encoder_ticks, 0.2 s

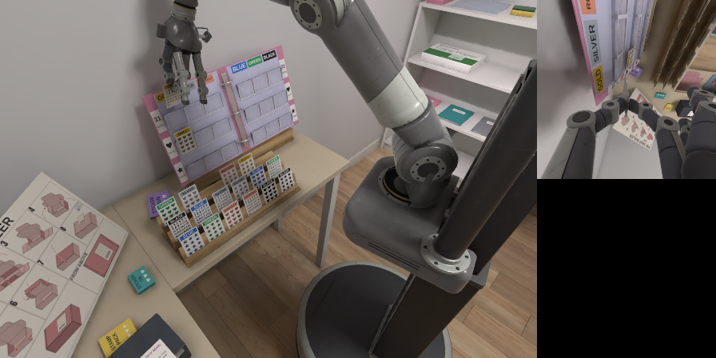R joints -26 35 -38 68 14 94 148, 727 131 1157, 16 34 -93, -98 17 -11, 0, tips 0 -11 176, 30 105 171, 0 9 178, -30 106 170. Torso joints 730. Base. Camera 8 639 1558, 44 -58 -68, -81 -59 -3
1750,2441,1610,2822,2211,3119,3728,0,0,-11,176,30,105,171,0,9,178,-30,106,170,730,0,0,2048

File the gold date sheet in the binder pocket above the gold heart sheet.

1769,2470,1618,2805,2237,3102,3721,0,0,-8,175,30,106,171,0,3,176,-30,106,170,730,0,0,2048
